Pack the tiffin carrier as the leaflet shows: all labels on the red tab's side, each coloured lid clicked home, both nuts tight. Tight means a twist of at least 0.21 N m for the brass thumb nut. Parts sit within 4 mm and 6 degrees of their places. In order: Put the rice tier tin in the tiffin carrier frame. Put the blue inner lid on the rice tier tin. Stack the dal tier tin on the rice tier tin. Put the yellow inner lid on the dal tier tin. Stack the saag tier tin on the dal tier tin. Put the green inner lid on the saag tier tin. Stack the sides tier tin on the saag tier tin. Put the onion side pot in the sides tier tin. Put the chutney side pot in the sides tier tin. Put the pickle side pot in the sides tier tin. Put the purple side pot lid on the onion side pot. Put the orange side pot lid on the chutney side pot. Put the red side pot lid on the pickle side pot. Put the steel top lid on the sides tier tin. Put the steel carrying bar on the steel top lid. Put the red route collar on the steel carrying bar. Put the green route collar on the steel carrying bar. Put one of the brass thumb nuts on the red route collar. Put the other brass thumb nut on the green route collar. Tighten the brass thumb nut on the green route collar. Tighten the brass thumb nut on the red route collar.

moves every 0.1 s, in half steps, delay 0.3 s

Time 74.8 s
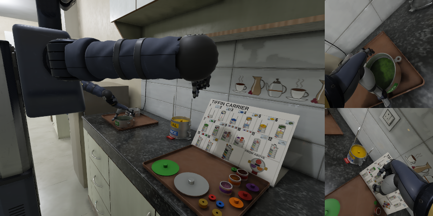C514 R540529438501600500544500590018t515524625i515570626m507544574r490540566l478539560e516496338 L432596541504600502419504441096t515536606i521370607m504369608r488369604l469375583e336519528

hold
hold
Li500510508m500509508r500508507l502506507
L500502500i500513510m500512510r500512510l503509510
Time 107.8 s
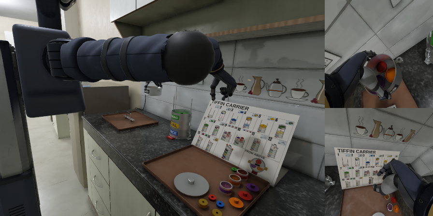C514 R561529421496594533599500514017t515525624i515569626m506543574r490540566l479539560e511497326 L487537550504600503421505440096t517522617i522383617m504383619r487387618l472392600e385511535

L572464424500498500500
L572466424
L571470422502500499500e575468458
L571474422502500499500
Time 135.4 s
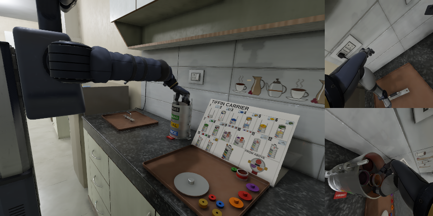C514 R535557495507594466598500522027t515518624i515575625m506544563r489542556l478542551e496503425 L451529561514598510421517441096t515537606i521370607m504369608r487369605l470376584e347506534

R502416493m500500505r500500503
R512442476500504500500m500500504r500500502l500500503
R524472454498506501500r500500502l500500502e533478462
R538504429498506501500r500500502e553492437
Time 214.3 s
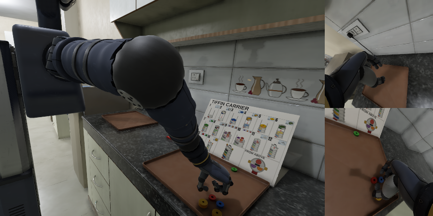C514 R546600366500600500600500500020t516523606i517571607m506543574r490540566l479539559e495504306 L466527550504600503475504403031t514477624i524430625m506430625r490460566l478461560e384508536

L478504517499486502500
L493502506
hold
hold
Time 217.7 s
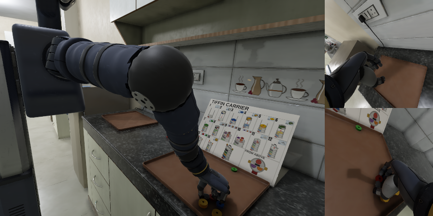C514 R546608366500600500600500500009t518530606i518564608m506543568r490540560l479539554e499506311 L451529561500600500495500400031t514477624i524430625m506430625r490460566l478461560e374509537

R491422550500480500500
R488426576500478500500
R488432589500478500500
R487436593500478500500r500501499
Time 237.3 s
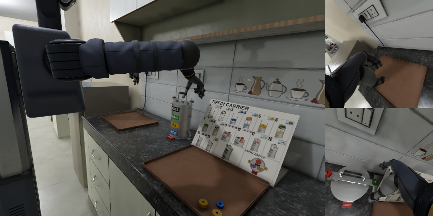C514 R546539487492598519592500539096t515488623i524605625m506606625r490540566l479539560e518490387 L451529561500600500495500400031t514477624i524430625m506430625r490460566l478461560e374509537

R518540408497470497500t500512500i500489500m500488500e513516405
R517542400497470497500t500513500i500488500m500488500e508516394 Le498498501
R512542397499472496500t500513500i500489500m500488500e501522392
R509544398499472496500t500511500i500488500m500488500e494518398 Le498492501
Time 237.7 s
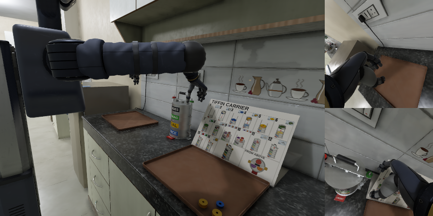C514 R548544476492598516585499553072t515503624i524589626m506591625r490540566l479539560e520493377 L451529561500600500495500400031t514477624i524430625m506430625r490460566l478461560e374509537

R509546398497474497500t500510500i500495500m500489500
R507544398498474499500t500502500i500494500m500495500
R505544399498474499500t500502500m500497500
R502546398497474497500i500498500
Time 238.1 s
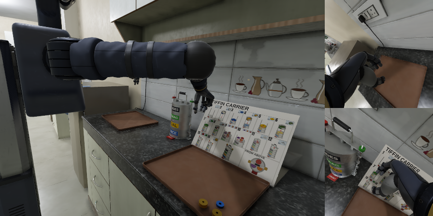C514 R551553454492599513572497570041t515518624i524574626m506575625r490540566l479539560e520497355 L451529561500600500495500400031t514477624i524430625m506430625r490460566l478461560e374508537

R498544399497476497500t500506499i500497499m500496499r500500498l500500498
R494544398497476497500t500501500i500499500m500499500r500500499l500500499
R492544398499474496500t500505499i500498499m500498499r500500499l500500499
R490546399499474496500t500500501i500501500m500501500r500500501l500500501
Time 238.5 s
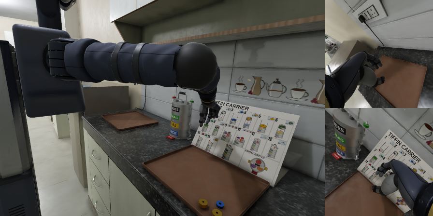C514 R552563432493599509557497582034t515521624i524570626m506570625r490540566l479539560e515501336 L451529561500600500495500400031t514477624i524430625m506430625r490460566l478461560e374508537

R486544400497474497500
R484544399497474497500
R482544399497474497500t500499500
R480544400497474497500
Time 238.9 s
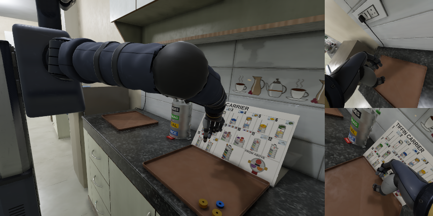C514 R550572410494600507542496591029t515525624i524569625m506569625r490540566l479539559e507503320 L451529561500600500495500400031t514477624i524430625m506430625r490460566l478461560e374508537

R476544401497472497500
R474546401497472497500
R472546402497472497500
R471544404497470497500
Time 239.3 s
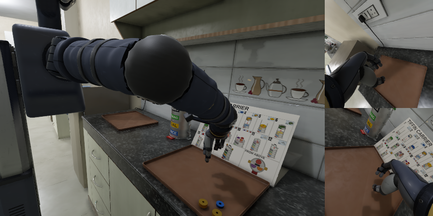C514 R546582389496600504524497597031t515523625i524569625m506569625r490540566l479539560e498503309 L451529561500600500495500400031t514477624i524430625m506430625r490460566l478461560e374508537

R469538411496468495500
R473534425498470494500
R482522451499478496500
R491510476498486499500
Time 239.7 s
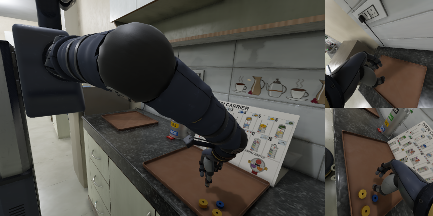C514 R539591368498600501503499600031t515523625i524569625m506569625r490540566l479539560e492501303 L451529561500600500495500400031t514477624i524430625m506430625r490460566l478461560e374508537

R498504492498492501500
R499502498
R500500500500498500500
hold
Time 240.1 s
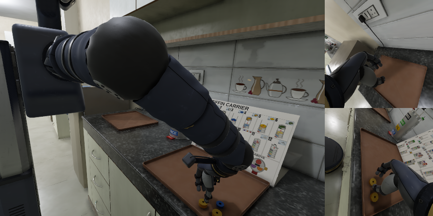C514 R536595359500600500488500599031t515523625i524569625m506569625r490540566l479539560e489500301 L451529561500600500495500400031t514477624i524430625m506430625r490460566l478461560e374508537

R500500500
hold
hold
R499516498
R499530498
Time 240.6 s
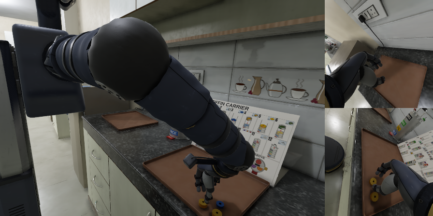C514 R536595359500600500487500599031t515523625i524569625m506569625r490540566l479539560e490500302 L451529561500600500495500400031t514477624i524430625m506430625r490460566l478461560e374508537

R499534498
R499528498
R500516500
R498506501
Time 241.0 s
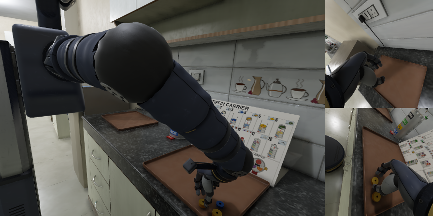C514 R536599358500600500487500599031t515523625i524569625m506569625r490540566l479539560e491501303 L451529561500600500495500400031t514477624i524430625m506430625r490460566l478461560e374508537

R498502501
hold
hold
hold
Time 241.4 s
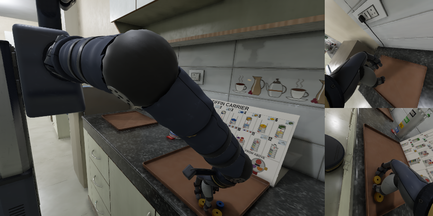C514 R536603358500600500487500599031t515523625i524569625m506569625r490540566l479539560e493502304 L451529561500600500495500400031t514477624i524430625m506430625r490460566l478461560e374508537

R499500498t500506499i500496500m500496500
R498502499
Rt500505500i500496500m500496500
Rt500501500i500496500
Rt500503500i500499500
Rt501512497i499496499m500495498r500500498l500500498
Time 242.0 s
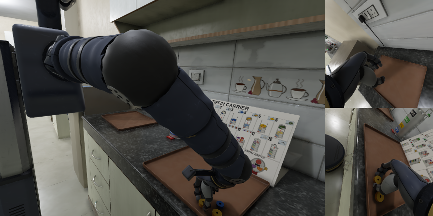C514 R536603358500600500487500599024t515528624i524566625m506566625r490540566l479539560e493502304 L451529561500600500495500400031t514477624i524430625m506430625r490460566l478461560e374508537

Rt502520493i499492497m500491496r500500497
Rt502516495i499494498m500493497l501500497
Rt501516495i499492498m500492497r500500497
Rr500500497l501501498
R500496500l500500498
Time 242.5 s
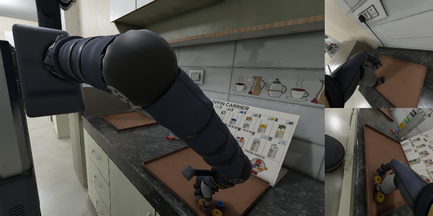C514 R536603358500600500487500599020t515530624i524565625m506565625r490540564l479539558e493502304 L451529561500600500495500400031t514477624i524430625m506430625r490460566l478461560e374508537

R500482500r500500497l500500498
R501462502
R498440515500504500500i498492497r499500497l500501498
R497422532500508500500
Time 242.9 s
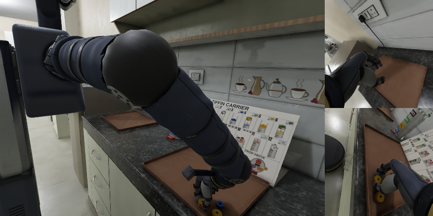C514 R536603358500600500487500599020t516530624i524564625m506565625r491540561l479540555e493502304 L451529561500600500495500400031t514477624i524430625m506430625r490460566l478461560e374508537

R493418556500510500500
R493424577500512500500r500501498l500501498
R493432591500512500500
R492436596500512500500
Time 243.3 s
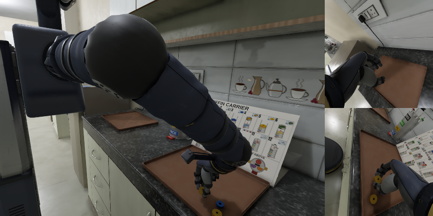C514 R536591361500600500490500600020t516530624i524564625m506565625r490540558l479540553e488499300 L451529561500600500495500400031t514477624i524430625m506430625r490460566l478461560e374508537

R490440598501512502500r500502499
R490442598501512502500
R489444601500512500500
R489446601500512500500e545510541
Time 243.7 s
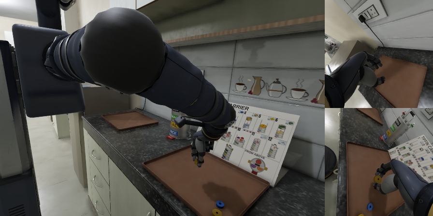C514 R534576380501600500498500600020t516530624i524564625m506565625r490541556l478541551e489498301 L451529561500600500495500400031t514477624i524430625m506430625r490460566l478461560e374508537

R489448601500510500500e550504550 Le496496501
R491448602502510499500e552502560
R491450602502510499500e552502566
R489452603500510500500e552498575
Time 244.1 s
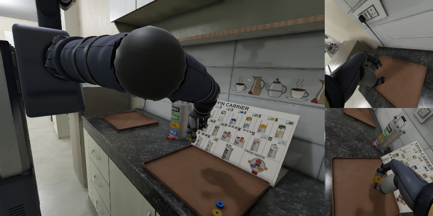C514 R532564401500600499507501600020t516530624i524564625m506565625r490543556l478541551e497501308 L451529561500600500495500400031t514477624i524430625m506430625r490460566l478461560e374508537

R489452603500512500500e551494583
R490454605500512500500e547488586
R490456605500510500500e541488594
R488456605502510499500e538488597
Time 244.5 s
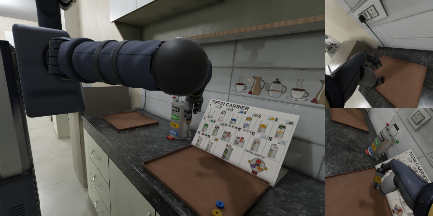C514 R530554423500600500514500599020t516530624i524564625m506565625r490543556l478541551e508501322 L451529561500600500495500400031t514477624i524430625m506430625r490460566l478461560e374508537

R488456605502510499500t499515495i499493498e529484602
R488458605500510500500e522482602
R488460605500512500500e515480606
R491462607501512498500t501517495i499492498m500491497e508476608 Le502506499
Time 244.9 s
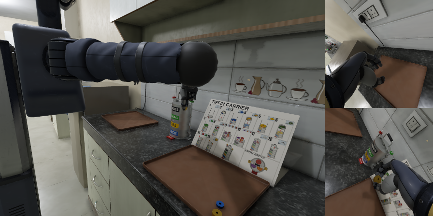C514 R528544445500600500522500598020t516530624i524564625m506565625r490543556l478541551e517499342 L451529561500600500495500400031t514477624i524430625m506430625r490460566l478461560e374508537

R489464607501510498500t502520493i499491497m500489496e498474613
R489464607500510500500t502522492i498489497m500488495
R489466609502512499500t502523491
R489470609501512498500t502525491i498487496m500485494
